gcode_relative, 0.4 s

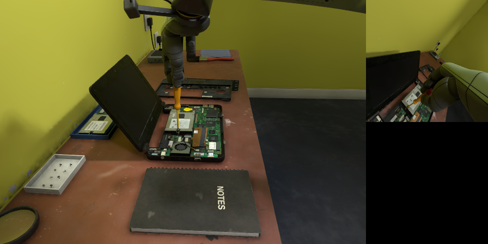R 261 473 162, 10 3 -99, 95 28 11, 4, tips 20 45 148, 31 66 150, 7 69 150, -14 52 67. Camera -289 379 359, 86 13 -49, 13 -99 -4

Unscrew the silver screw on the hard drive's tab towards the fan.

G91 G1 X1.1 Y0.8 Z0.4 A-0.5 B0.1 C0.0 S0.0
